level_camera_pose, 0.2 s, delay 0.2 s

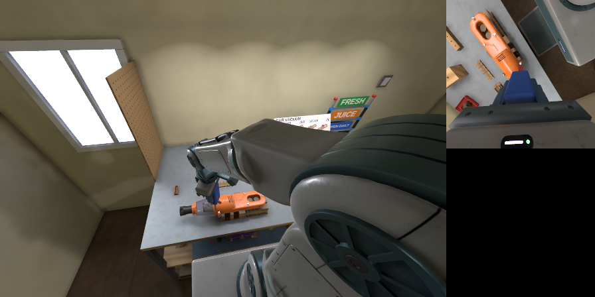R -38 496 320, 7 99 9, -34 11 -93, 42. Base. Head -10 40. Camera 1528, 0 64 76, 100 0 0
R490624330507599509466511407042 B500500500 E500500

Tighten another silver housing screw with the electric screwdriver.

R493625329507599509466511407032
